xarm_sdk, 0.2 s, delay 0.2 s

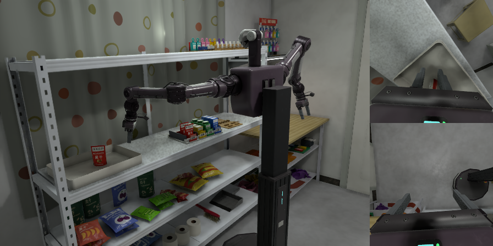R 72 -591 126, -28 -10 -95, -20 98 -4, 110. L 403 657 148, 19 7 -98, -81 58 -11, 32. Base. Camera -1036 1256 633, 80 -55 -26, -58 -82 -5
right.set_servo_cartesian([71.6, -591.2, 125.9, -177.7, -17.3, -169.1])
right.set_gripper_position(850)
left.set_servo_cartesian([402.5, 656.8, 147.8, -173.4, 9.8, -124.5])
left.set_gripper_position(247)
base.move(0.0, 0.0, 0.0)

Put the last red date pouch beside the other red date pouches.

right.set_servo_cartesian([70.5, -592.0, 125.6, -177.8, -17.3, -169.0])
left.set_servo_cartesian([401.3, 655.8, 148.7, -173.4, 9.9, -124.5])
base.move(37.5, 56.1, 0.2)
